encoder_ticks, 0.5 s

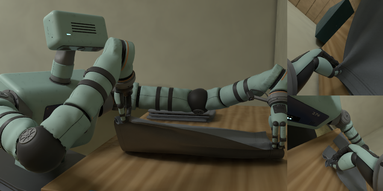R joints 97 32 -32 113 146 -115 22, 379 26 135, 0 -1 -100, -49 87 0, 0, tips 11 35 104, 18 46 105, 4 48 105. L joints 89 55 -27 53 123 -107 -14, 708 299 59, 0 0 -100, -49 87 0, 1, tips 12 -28 105, 18 -42 106, 3 -41 106. Torso joints 86. Base. Camera 1002 -621 325, -64 76 -14, 76 65 0
3152,2411,1679,3329,3707,742,2303,0,11,35,104,18,46,105,4,48,105,3057,2678,1741,2646,3451,830,1890,1,12,-28,105,18,-42,106,3,-41,106,86,0,0,2048

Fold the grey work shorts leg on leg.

3272,2345,1668,3259,3713,762,2357,0,18,68,83,16,25,93,4,35,99,3070,2694,1742,2643,3472,802,1902,0,18,-65,84,14,-16,89,5,-28,97,86,0,0,2048
